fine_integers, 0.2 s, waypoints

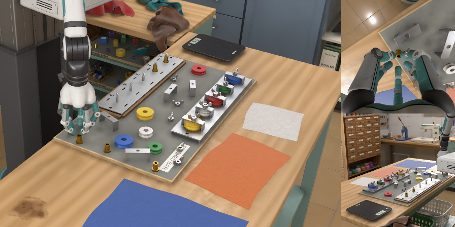R 469 -366 69, 1 0 -100, 96 28 0, 29, tips 0 -22 146, 21 -7 146, 13 18 146, -13 19 147, -21 -7 146. Camera 1429 -1388 997, -45 72 -53, 82 57 7
46936,-36619,6883,18859,25060,25,2897,0,-2239,14620,2134,-674,14632,1297,1795,14612,-1335,1861,14663,-2124,-665,14640

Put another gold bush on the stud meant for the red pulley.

46971,-36477,6185,18862,25063,31,2436,0,-1989,14570,1834,-574,14532,1147,1545,14512,-1085,1561,14563,-1824,-615,14540
